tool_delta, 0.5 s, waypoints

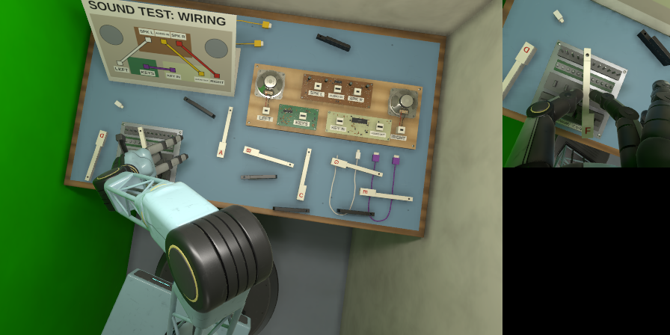R -334 1123 114, -4 92 38, 98 -4 19, 9, tips 0 -17 176, 30 117 164, 0 15 178, -30 117 164. Base. Camera 1205, -1 100 7, 100 1 0

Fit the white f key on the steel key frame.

R504485503488491530491t500502499i500500499m500498500r500500499 B500500500
